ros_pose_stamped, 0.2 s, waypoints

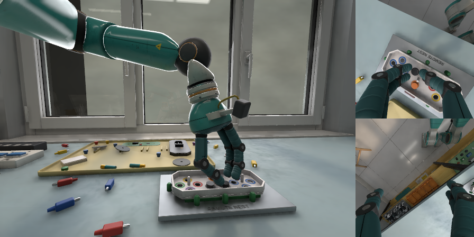R 347 -270 237, 0 0 -100, 0 100 0, 126, tips 0 -75 146, 12 74 147, -12 74 147. L 432 124 46, 6 -28 -96, -89 41 -18, 15, tips 0 18 145, 12 -13 146, -12 -16 147. Base. Head 34 6. Camera 163 52 180, 82 56 -10, 56 -83 0
right_pose: {position: {x: 0.3467, y: -0.2697, z: 0.2368}, orientation: {x: 0.000, y: 1.000, z: 0.000, w: 0.001}}
right_gripper: {position: 0.1261}
right_thumb: {thumb_x: 0.0000, thumb_y: -0.0749, thumb_z: 0.1456}
right_index: {index_x: 0.0115, index_y: 0.0736, index_z: 0.1467}
right_middle: {middle_x: -0.0115, middle_y: 0.0736, middle_z: 0.1467}
left_pose: {position: {x: 0.4324, y: 0.1241, z: 0.0458}, orientation: {x: 0.526, y: -0.838, z: 0.137, w: 0.049}}
left_gripper: {position: 0.0155}
left_thumb: {thumb_x: 0.0000, thumb_y: 0.0177, thumb_z: 0.1452}
left_index: {index_x: 0.0115, index_y: -0.0134, index_z: 0.1456}
left_middle: {middle_x: -0.0115, middle_y: -0.0164, middle_z: 0.1467}
base: {forward: 0.0000, left: 0.0000, turn_left: 0.000}
head: {pan: 0.598, tilt: 0.099}

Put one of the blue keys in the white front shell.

right_pose: {position: {x: 0.3467, y: -0.2698, z: 0.2369}, orientation: {x: 0.000, y: 1.000, z: 0.000, w: 0.001}}
left_pose: {position: {x: 0.4324, y: 0.1241, z: 0.0578}, orientation: {x: 0.526, y: -0.838, z: 0.140, w: 0.050}}
left_gripper: {position: 0.0160}
left_thumb: {thumb_x: 0.0000, thumb_y: 0.0182, thumb_z: 0.1453}
left_index: {index_x: 0.0115, index_y: -0.0154, index_z: 0.1466}
left_middle: {middle_x: -0.0115, middle_y: -0.0172, middle_z: 0.1466}
base: {forward: 0.0004, left: -0.0002, turn_left: 0.001}
